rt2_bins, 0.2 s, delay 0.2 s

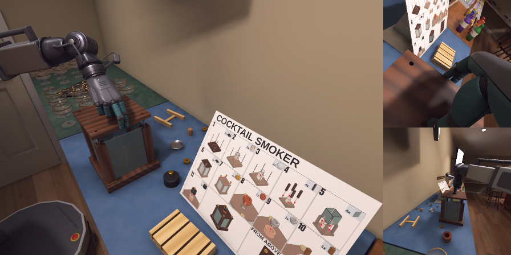R 385 -592 1099, 2 0 -100, -24 -97 -1, 69, tips 14 4 123, 25 87 123, 7 88 123, -8 29 64, -17 31 56. Base. Camera 71 -1134 1457, 64 52 -56, 61 -79 -2

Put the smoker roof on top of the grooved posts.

0 128 128 126 128 128 128 107 128 128 128 128 128 128 128 128 128 128 128 128 128 128 128 128 128 128
